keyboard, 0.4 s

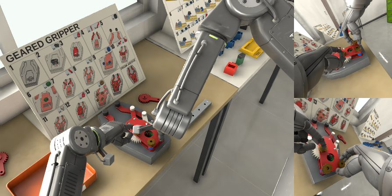R 49 624 462, 0 100 0, 0 0 100, 26, tips 13 20 104, 20 58 105, 6 58 105, -8 34 56, -18 33 50. L -54 635 427, 32 94 9, -40 22 -89, 0, tips 27 -65 79, 24 -93 102, 4 -33 53, -8 -32 49, -19 -32 46. Base. Camera 701, 1 72 69, 100 -1 0

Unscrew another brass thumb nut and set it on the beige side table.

R> q3 x10 thumb 0 5 0 index 0 -4 0 middle 0 -4 0 L> index 0 1 1
